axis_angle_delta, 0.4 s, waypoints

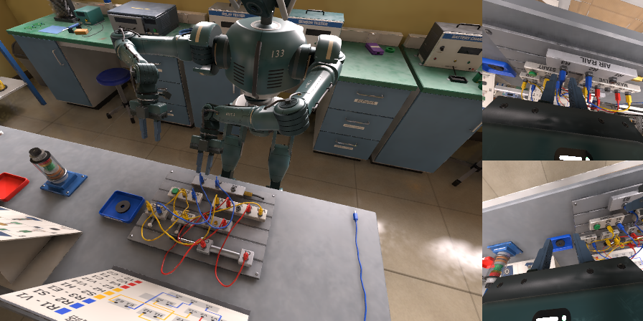R 370 -319 176, 36 0 -93, 0 100 0, 40. L 396 -123 80, 65 0 -76, 0 100 0, 23. Base. Camera 860 141 710, -65 -17 -74, -27 96 1

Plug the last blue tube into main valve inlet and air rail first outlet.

right position: 0.0 0.0 0.0
left position: -3.4 2.5 5.3; rotation: 0.02 1.00 -0.03 11.0; gripper: 3.6
